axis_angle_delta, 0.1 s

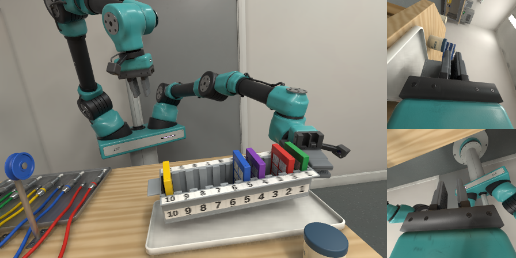R 576 -98 258, -20 15 -97, -55 -84 -2, 22. L 992 115 94, 81 -57 -16, 16 -5 99, 8. Camera 1188 -255 291, -85 45 -26, 49 87 -9

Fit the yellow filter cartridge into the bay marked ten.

right position: 0.0 0.0 0.0; rotation: 0.75 0.28 -0.59 0.1
left position: 0.2 0.0 -1.1; rotation: -0.92 0.38 0.11 0.8; gripper: 0.0
